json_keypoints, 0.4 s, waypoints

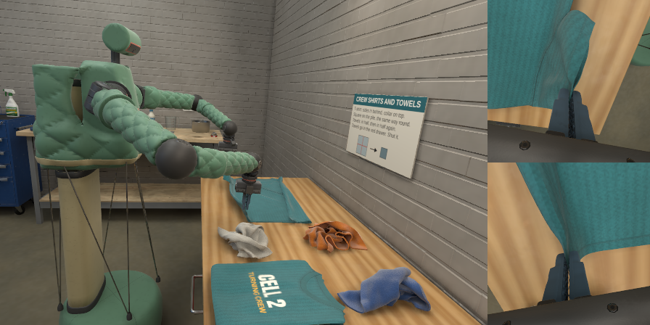R 669 -281 868, -7 0 -100, 100 0 -7, 4. L 623 213 948, -6 0 -100, -100 1 6, 3. Base. Camera 443 -1503 1387, 16 96 -24, 99 -15 7
{"right": {"points": [676.8, -281.4, 988.0, 656.8, -281.4, 869.1, 681.0, -281.5, 867.5]}, "left": {"points": [630.0, 213.5, 1067.3, 611.3, 213.5, 948.2, 634.7, 213.4, 946.9]}, "base": [0.0, 0.0, 0.000]}

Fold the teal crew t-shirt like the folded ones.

{"right": {"points": [704.2, -283.0, 999.9, 675.8, -282.5, 882.6, 701.2, -282.6, 879.2]}, "left": {"points": [685.2, 211.1, 1097.8, 656.7, 211.6, 980.5, 682.5, 211.4, 977.1]}}
